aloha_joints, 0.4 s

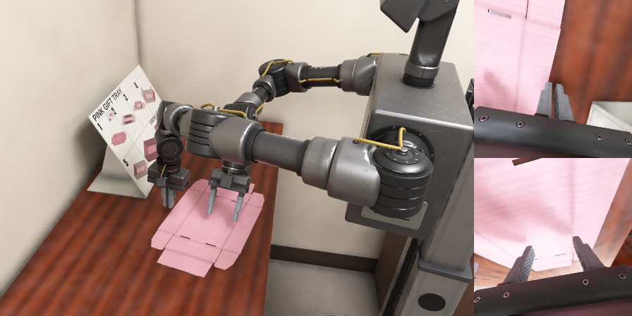R joints 74 20 -96 103 -49 -11 75, 457 25 34, 1 54 -84, -100 1 0, 66. L joints 87 -8 -115 46 -69 13 57, 622 34 31, 3 0 -100, 100 -1 3, 6. Torso joints 731. Base. Camera 166 918 830, 23 -81 -54, -95 -31 6
[1.519, -0.138, -2.001, 0.809, -1.208, 0.220, 0.993, 0.06, 1.292, 0.341, -1.683, 1.797, -0.848, -0.195, 1.312, 0.60, 0.731, 0.000, 0.000, 0.000]

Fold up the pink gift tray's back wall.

[1.496, -0.176, -2.042, 0.698, -1.190, 0.279, 0.930, 0.07, 1.275, 0.335, -1.684, 1.744, -0.828, -0.179, 1.274, 0.60, 0.731, 0.000, 0.000, 0.000]
